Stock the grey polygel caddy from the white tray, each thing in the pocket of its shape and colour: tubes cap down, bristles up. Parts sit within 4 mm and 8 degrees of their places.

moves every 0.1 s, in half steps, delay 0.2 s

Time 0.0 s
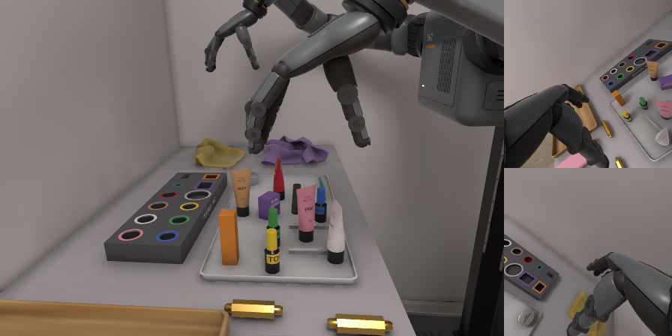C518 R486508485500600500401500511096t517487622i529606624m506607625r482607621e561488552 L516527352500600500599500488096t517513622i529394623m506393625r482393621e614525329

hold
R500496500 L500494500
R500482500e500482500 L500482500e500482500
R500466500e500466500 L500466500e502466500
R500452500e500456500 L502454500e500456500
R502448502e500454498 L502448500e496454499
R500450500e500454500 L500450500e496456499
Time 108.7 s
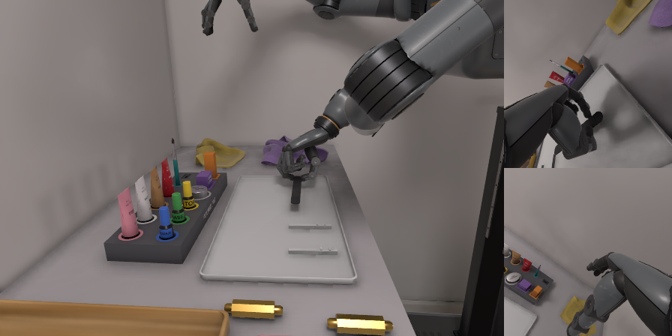C518 R486485485500600500401500511096t517487622i529606623m506607625r482607621e560465551 L523578455490595469599510499006t516471608i525442609m506456567r487458559e546514381

L484476500475524495500
L478480501469530494500
L476484503465532493500e473460524
L476486503463532493500
L476486501463532493500
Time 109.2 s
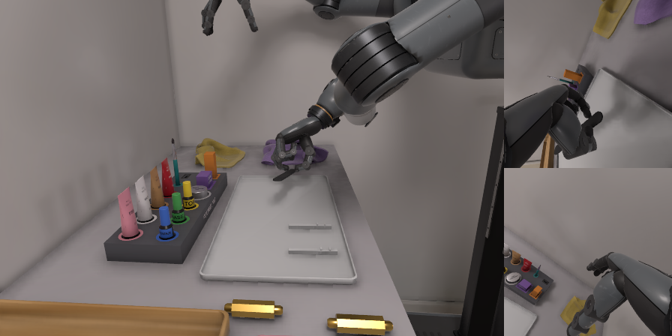C518 R486485485500600500401500511096t517487622i529606623m506607625r482607621e560465551 L518571455486587453597503478006t516471608i525442609m506456567r487458559e542508383

L476486501463532493500
L476484501463532493500
L476486499462532491500
L476486499462530491500
L474486501460528491500e486464530
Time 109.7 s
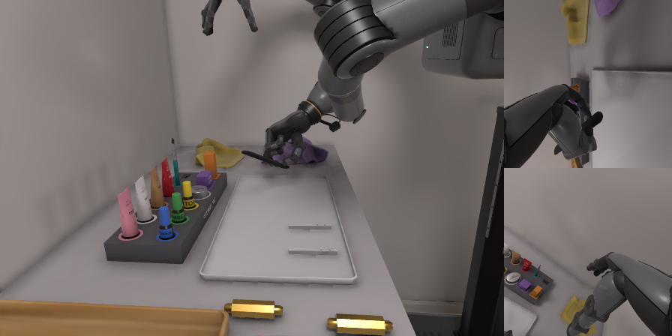C518 R486485485500600500401500511096t517487622i529606623m506607625r482607621e560465551 L511567454474568431586484451006t516471608i525442609m506456567r487458559e537499390

L474486501460528491500
L474488501460528491500
L474488501460528491500r500500501
L472486500460526489500
L474488501460526489500
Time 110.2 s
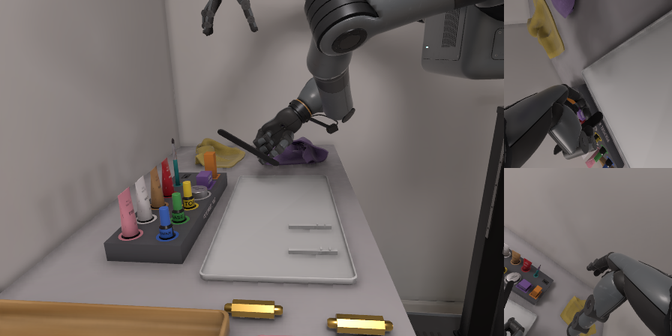C518 R486485485500600500401500511096t517487622i529606623m506607625r482607621e560466551 L504562454458543420569457441006t516471608i525442609m506456567r487458559e533490397

L474488501460526489500
L474488501458526487500t501497498r500500499
L472486502458524487500i500505498m500500499e498472533
L472488502458524487500t501496498m500500498r500499498
L472486502460524487500i500506497m500500497r500499498
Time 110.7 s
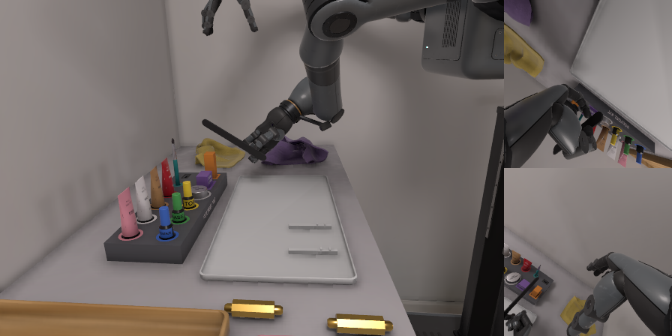C518 R486485485500600500401500511096t517487622i529606623m506607625r482607621e560466551 L496558455441517421548429449006t516471608i525442609m506456567r487458560e532485404

L472488502460522485500t501495497i500507496m500499498r500499498
L472488502458522486500
L472490502458522486500
L472492504458522486500m500500499r500500499
L472492504458520486500
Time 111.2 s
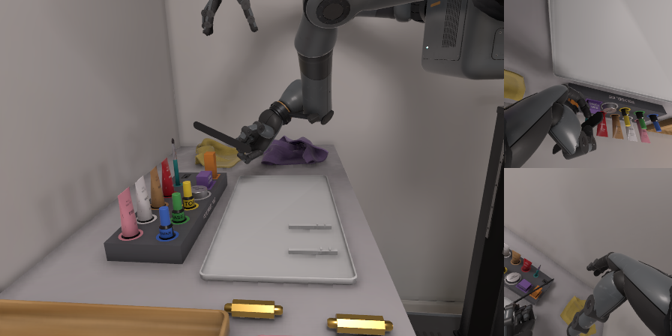C518 R486485485500600500401500511096t517487622i529606623m506607625r482607621e560466551 L488554456426497433529408472006t516471608i525442610m506455564r486457557e533479412

L472490504457520484500
L470486504459520483500
L470484504459522483500
L472482504457522484500e501500506
L472482504457520484500e501504506
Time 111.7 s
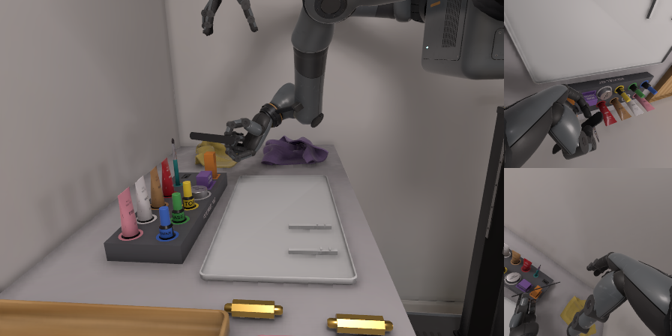C518 R486485485500600500401500511096t517487622i529606623m506607625r482607621e560466551 L479551458413486452513401506006t516471608i525442610m506455563r486457556e534477418

L473482506457520482500t501497498i500505497e500504502
L471478506459520481500t501498498i500504498m500500501r500500501e498504498
L472480504459520481500e498498500
L471478506457518484500t500499499m500501503r500501502e500502502
L473478508457518482500r500501502e500500502
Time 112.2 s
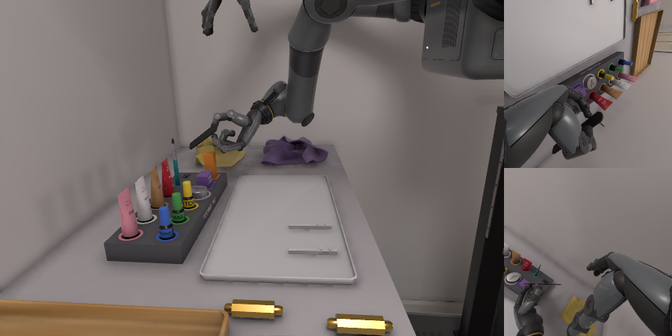C518 R486485485500600500401500511096t517487622i529606623m506607625r482607621e560466551 L471546460404487476501409542006t516471608i525442610m506455564r486457557e534477418

L473480506457518482500m500500502r500501502
L471478506457518482500e501494504
L473480508457518480500e500500498
L473480506457516480500e500496502
L473480506457516482500e500500500
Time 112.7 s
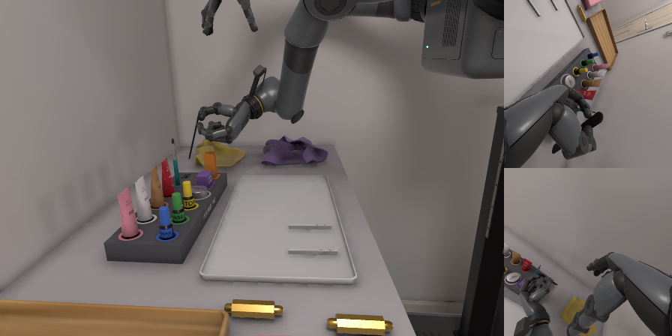C518 R486485485500600500401500511096t517487622i529606623m506607625r482607621e560465551 L463541462400499496497433575006t516471608i525442609m506456566r487459559e534476419

L471476508457516482500e500496502
L471476508457514480500e503490508
L475480507459514479500e502488514
L477486507463512483500e503498508
L483498506470510486500e500518502
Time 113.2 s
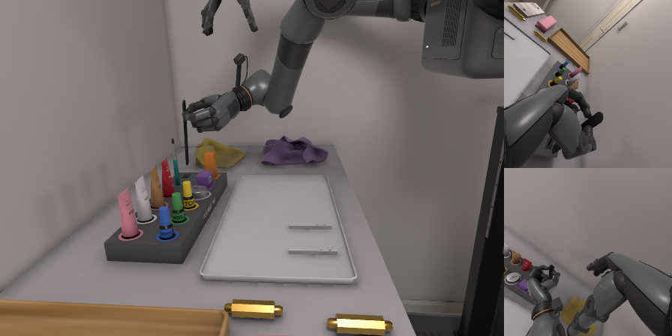C518 R486485485500600500401500511096t517487622i529606623m506607625r482607621e560465551 L455536465402519507500468595006t516471608i525442609m506455566r487459559e534475420

L488512504483506492500
L494520501492502497500
L500514500
L502504500
hold
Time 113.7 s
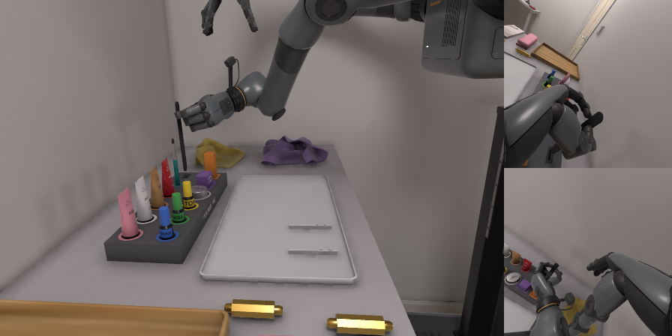C518 R486485485500600500401500511096t517487622i529606623m506607625r482607621e560465551 L452538466405529508504487599006t516471608i525442609m506455566r487459559e535478422

L500500500
L500502500
L502510502503500504500
L504516503505500507500
L504518503
L502518500
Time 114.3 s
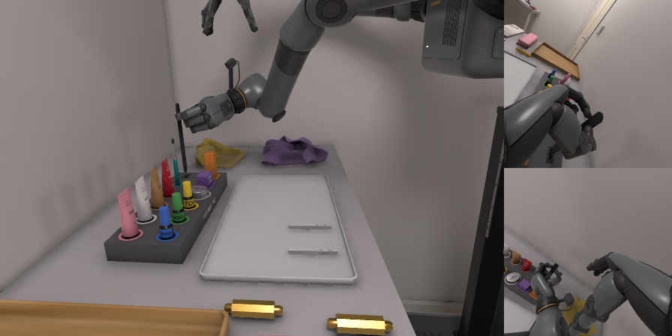C518 R486485485500600500401500511096t517487622i529606623m506607625r482607621e560465551 L452539466404528508504486599006t516471608i525442609m506455566r487459559e535479422

L500516500
L500514500
L500510500e501514496
hold
hold
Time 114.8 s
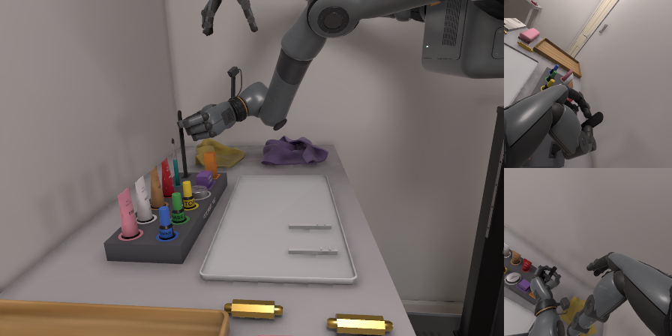C518 R486485485500600500401500511096t517487622i529606623m506607625r482607621e560465551 L453544466404525508505484599006t516471608i525442609m506455566r487459559e537483423

hold
L502508502
L503518504500498500500
L501522504
L500520502500500502500
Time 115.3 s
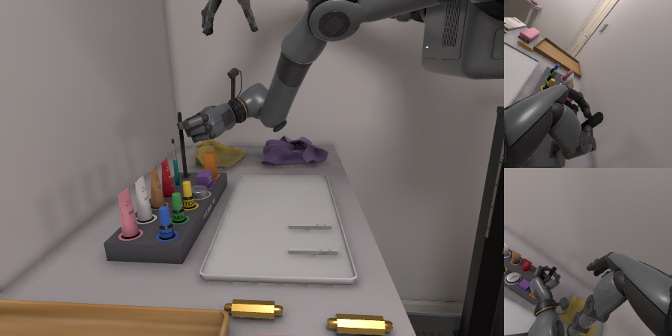C518 R486485485500600500401500511096t517487622i529606623m506607625r482607621e560465551 L453545466404525508504484599006t516471608i525442609m506455566r487459559e537485423

L500514502500500502500
L500510502498500500500i500503499m500500501
L500504502t500499500i500501500
Lt500501500i500499500m500500499
Lt500502500i500498500m500500499
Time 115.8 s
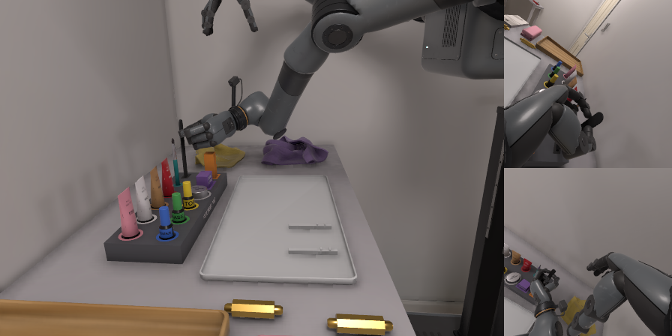C518 R486485485500600500401500511096t517487622i529606623m506607625r482607621e560465551 L453549467403525507504485599006t516471608i525442609m506455567r487459559e539490426

Lt500503500i500497500
Lt501506500i501491500m500501504r500501503
Lt501507501i501490499m500500505r500501505
Lt501503500m500500506r500501505
Lm500500505r500500504
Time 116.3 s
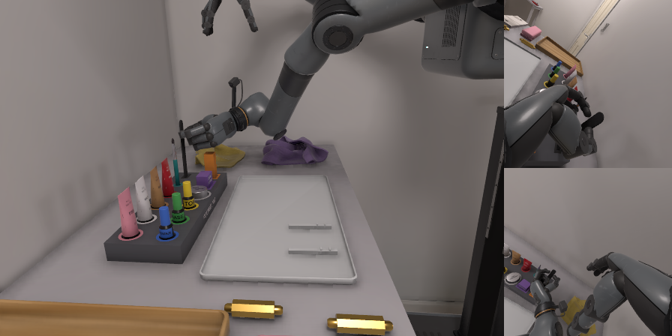C518 R486485485500600500401500511096t517487622i529606623m506607625r482607621e560466551 L453550467403525508504485599011t516475608i525438610m506456567r487459560e539490426

hold
Lr500500502
Lm500500501
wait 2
L504500499
L518500498
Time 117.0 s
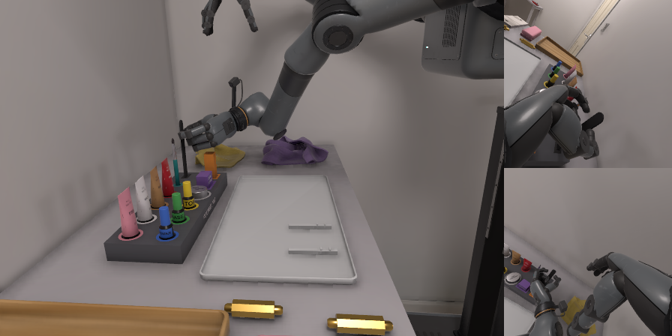C518 R486485485500600500401500511096t517487622i529606623m506607625r482607621e560465551 L453550467403525508504485599018t517478608i526430609m506456575r487460567e539490426

L530496498
L532480498
L531460494t500502499i500497500
L541450492t500508501i501491501
L555448491t500509503i501490503
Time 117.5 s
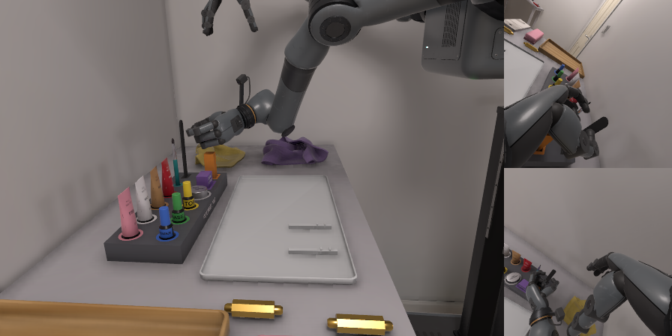C518 R486485485500600500401500511096t517487622i529606623m506607625r482607621e560466551 L459547466403525508504485599018t517478608i526430609m506456575r487460567e537486423

L569454491
L579458489
L567470491e494470485
L546482494500498502500
L524492497
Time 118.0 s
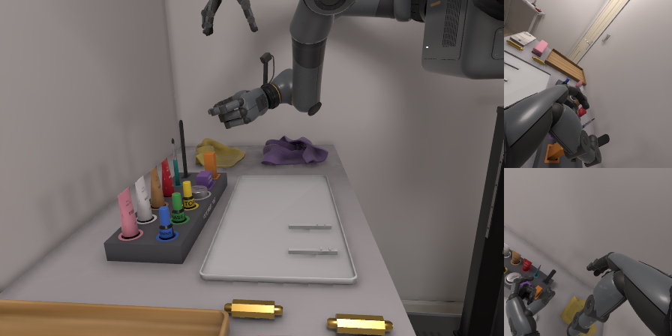C518 R486485485500600500401500511096t517487622i529606623m506607625r482607621e560466551 L476534464404525508505485599032t517487611i527420612m506456575r487460567e533474414

hold
hold
hold
hold
hold
hold
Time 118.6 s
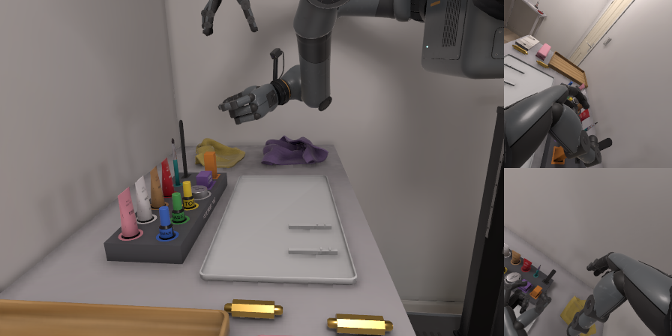C518 R486485485500600500401500511096t517487622i529606623m506607625r482607621e560465551 L480533463403524507504485599033t517487611i527420612m506456575r487460567e533471413

L500502500
hold
hold
hold
hold
hold
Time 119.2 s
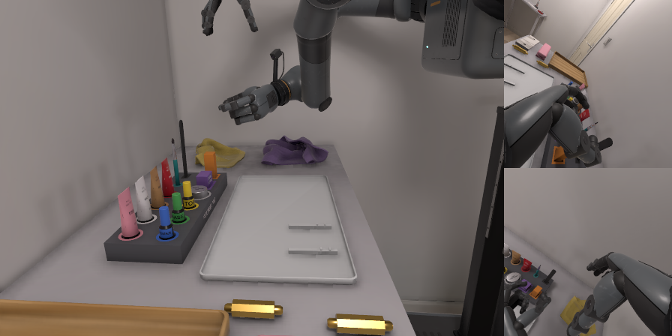C518 R486485485500600500401500511096t517487622i529606623m506607625r482607621e560465551 L480533463403524507504485599033t517487611i527420612m506456575r487460567e533472414

hold
hold
hold
hold
hold
